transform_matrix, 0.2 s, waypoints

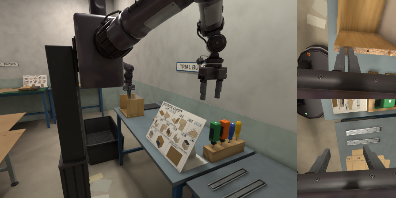R 446 -289 412, 0 0 -100, 100 0 0, 70. L 382 655 212, 1 0 -100, 100 0 1, 6. Base. Camera -48 -746 556, 40 88 -24, 91 -42 0
right matrix: 0.004 1.000 -0.004 0.446 1.000 -0.004 0.002 -0.289 0.002 -0.004 -1.000 0.412; gripper: 0.070
left matrix: -0.002 1.000 0.011 0.382 1.000 0.002 0.003 0.655 0.003 0.011 -1.000 0.212; gripper: 0.006
base: 0.000 0.000 0.000

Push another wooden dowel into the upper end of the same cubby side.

right matrix: 0.004 1.000 -0.004 0.447 1.000 -0.004 0.003 -0.288 0.003 -0.004 -1.000 0.412
left matrix: -0.002 1.000 0.007 0.382 1.000 0.002 0.002 0.655 0.002 0.007 -1.000 0.210; gripper: 0.000
